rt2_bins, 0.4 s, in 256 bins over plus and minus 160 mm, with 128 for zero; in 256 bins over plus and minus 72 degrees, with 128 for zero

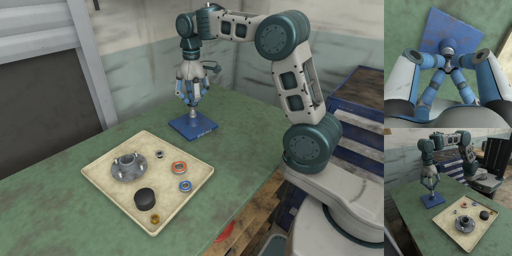R 649 -15 127, 0 0 -100, 50 87 0, 21, tips 0 -20 155, 20 0 156, 0 20 156, -20 0 156. Base. Camera 157 502 525, 56 -58 -60, -73 -68 -2

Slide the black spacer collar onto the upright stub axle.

0 128 128 95 128 128 128 245 128 128 128 128 128 128 128 128 128 128 128 127 128 128 128
